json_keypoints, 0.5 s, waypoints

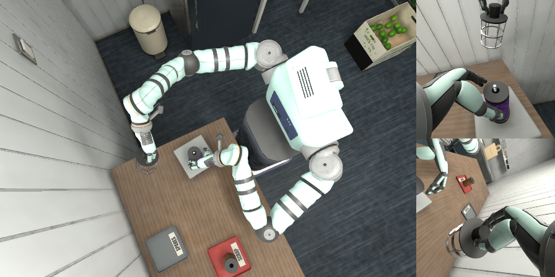R 626 -63 291, 38 13 -92, 1 99 14, 26, tips 13 18 104, 16 57 105, 4 56 106. L 465 -6 146, 17 -53 -83, -96 -28 -1, 70, tips 14 1 105, 17 -82 106, 4 -82 105. Camera 474 140 1154, -7 -19 -98, -92 40 -1
{"right": {"points": [580.6, -78.1, 400.7, 626.2, -85.8, 287.5, 626.5, -39.7, 294.1], "thumb": [13.3, 17.8, 104.3], "index": [16.4, 57.4, 104.8], "middle": [4.0, 56.3, 105.6]}, "left": {"points": [445.1, 56.9, 246.4, 421.9, -19.2, 145.8, 508.5, 6.3, 147.1], "thumb": [13.6, 1.1, 104.7], "index": [17.3, -81.8, 106.5], "middle": [3.9, -81.9, 105.3]}}

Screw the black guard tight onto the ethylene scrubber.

{"right": {"points": [543.5, -60.5, 408.8, 574.9, -64.2, 291.9, 573.1, -32.8, 294.7], "thumb": [14.3, 45.8, 95.3], "index": [16.3, 40.3, 98.8], "middle": [4.4, 48.2, 102.6]}, "left": {"points": [446.4, 123.2, 309.8, 417.9, 45.1, 210.1, 513.4, 72.3, 210.9], "thumb": [13.0, 6.2, 104.2], "index": [17.3, -88.4, 104.8], "middle": [4.0, -85.5, 105.2]}}
